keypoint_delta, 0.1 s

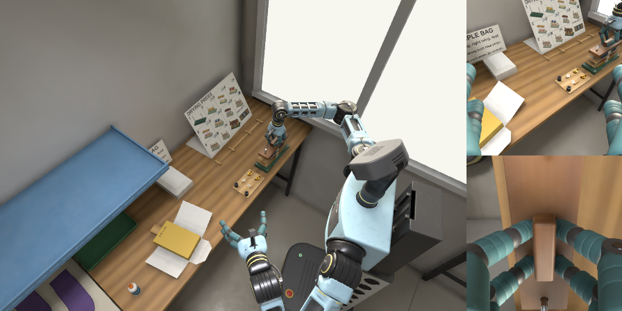R 201 1102 967, 0 100 1, -79 -1 61, 11, tips 19 -14 130, 19 14 131, -19 14 131, -19 -14 130. L 22 828 382, -23 33 92, 97 1 24, 112, tips 19 66 131, 19 -66 131, -19 -66 131, -19 66 131. Base. Camera 1231, -1 78 62, 100 1 0

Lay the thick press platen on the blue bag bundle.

R500509499491499508509499494t500514494i500476487m500477488r500522489 L500500500 B500500500
